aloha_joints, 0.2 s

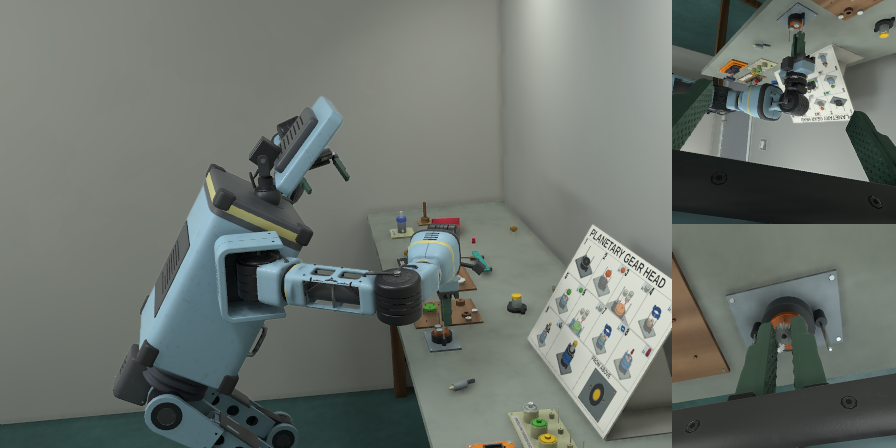R joints 119 44 -83 103 -91 94 69, 525 -215 863, 1 1 -100, -18 -98 -2, 13. L joints 118 58 -26 136 119 -82 13, 325 152 1154, 29 -73 -62, 95 29 11, 110. Torso joints 325. Base. Camera -54 -1865 1645, 18 94 -29, 97 -21 -8
[2.057, 1.011, -0.446, 2.374, 2.072, -1.423, 0.224, 1.00, 2.082, 0.770, -1.455, 1.790, -1.591, 1.639, 1.201, 0.12, 0.325, 0.000, 0.000, 0.000]

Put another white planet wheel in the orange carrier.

[2.056, 1.011, -0.446, 2.374, 2.072, -1.423, 0.223, 1.00, 2.073, 0.771, -1.458, 1.791, -1.599, 1.631, 1.200, 0.00, 0.325, 0.000, 0.000, 0.000]
